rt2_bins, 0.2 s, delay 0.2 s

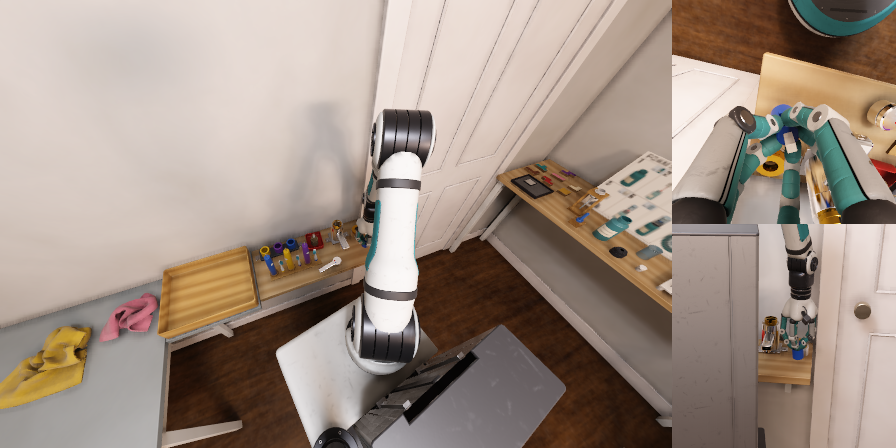R 424 -275 80, 0 0 -100, 78 63 0, 18, tips 0 -14 145, 14 -11 146, 18 8 146, 0 17 143, -12 2 142. Camera 7 144 900, 53 -33 -78, -53 -85 0

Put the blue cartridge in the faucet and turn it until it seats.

0 155 145 153 128 128 131 194 129 128 128 130 131 132 126 130 129 125 127 128 129 120 130
